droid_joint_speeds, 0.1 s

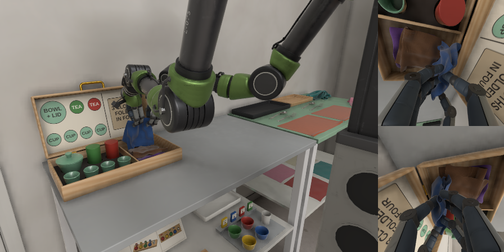R joints -25 23 74 -19 -47 -138, 674 43 982, 21 22 -95, -98 10 -19, 0, tips 0 -9 146, 12 5 147, -12 7 148. L joints -10 16 86 -5 -49 -160, 676 106 994, 22 -17 -96, 97 10 21, 0, tips 0 10 144, 12 -3 146, -12 -2 146. Torso joints 768. Base. Camera -186 505 1290, 75 -58 -32, -62 -79 -1

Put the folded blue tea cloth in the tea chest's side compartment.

[-0.06, -0.11, 0.06, -0.12, 0.06, 0.12, 1.00, 0.000, 0.000, 0.000, 0.000, 0.000, 0.000, 0.000, 0.000, 0.000, -0.05, -0.16, 0.10, -0.15, 0.13, 0.13, 1.00, 0.000, 0.000, 0.000, 0.000, 0.000, 0.000, 0.000, 0.000, 0.000, 0.000, 0.000, 0.000, 0.00]
